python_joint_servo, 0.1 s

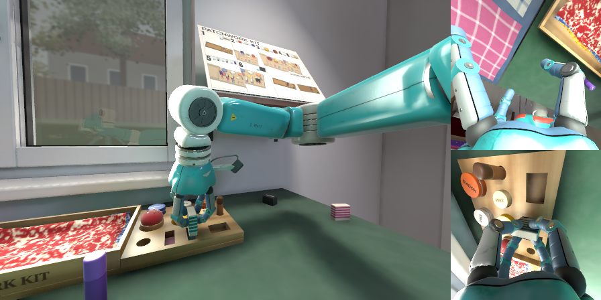R joints 77 51 -66 123 -114 98 146, 440 -177 842, 33 -11 -94, -45 85 -26, 21, tips 0 -16 122, 16 0 123, 0 18 122, -18 0 122. L joints 88 67 -58 108 -77 102 35, 441 251 968, 0 1 -100, 88 -47 0, 67, tips 0 40 124, 96 0 109, 0 -40 123, -96 0 109. Torso joints 328. Base. Head -36 2. Camera 152 -53 987, 81 -59 -4, -59 -81 0
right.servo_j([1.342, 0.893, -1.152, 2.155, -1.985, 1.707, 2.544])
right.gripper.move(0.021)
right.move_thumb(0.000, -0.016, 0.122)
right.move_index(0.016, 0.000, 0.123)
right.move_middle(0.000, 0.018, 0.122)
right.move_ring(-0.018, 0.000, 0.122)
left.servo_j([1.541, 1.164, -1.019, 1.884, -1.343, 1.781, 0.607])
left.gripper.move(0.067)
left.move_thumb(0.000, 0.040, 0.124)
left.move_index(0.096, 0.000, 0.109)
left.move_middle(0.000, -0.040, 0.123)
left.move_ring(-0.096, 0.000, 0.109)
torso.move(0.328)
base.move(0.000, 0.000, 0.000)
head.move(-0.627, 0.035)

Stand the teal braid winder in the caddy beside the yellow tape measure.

right.servo_j([1.342, 0.888, -1.153, 2.159, -1.985, 1.714, 2.560])
right.gripper.move(0.006)
right.move_thumb(0.000, -0.001, 0.114)
right.move_index(-0.005, 0.002, 0.111)
right.move_middle(-0.002, -0.005, 0.109)
right.move_ring(0.005, 0.002, 0.109)
left.gripper.move(0.066)
left.move_ring(-0.096, 0.000, 0.108)
